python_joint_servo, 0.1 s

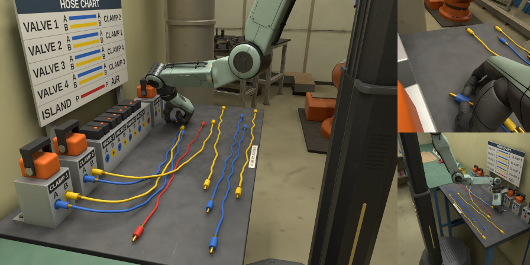R joints 19 13 70 -34 -86 136, 495 -284 -1, 31 -20 -93, -80 -59 -14, 0, tips 21 43 127, 26 69 129, 8 52 79, -14 49 71. Torso joints 830. Base. Camera 154 866 462, 19 -90 -39, -98 -21 0
arm.servo_j([0.336, 0.218, 1.218, -0.596, -1.507, 2.374])
arm.gripper.move(0.000)
arm.move_thumb(0.021, 0.043, 0.127)
arm.move_index(0.026, 0.069, 0.129)
arm.move_middle(0.008, 0.052, 0.079)
arm.move_ring(-0.014, 0.049, 0.071)
torso.move(0.830)
base.move(0.000, 0.000, 0.000)

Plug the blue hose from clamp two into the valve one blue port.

arm.servo_j([0.312, 0.176, 1.334, -0.586, -1.559, 2.329])
arm.move_thumb(0.025, 0.061, 0.117)
arm.move_index(0.028, 0.051, 0.118)
arm.move_middle(0.008, 0.053, 0.076)
arm.move_ring(-0.014, 0.050, 0.068)
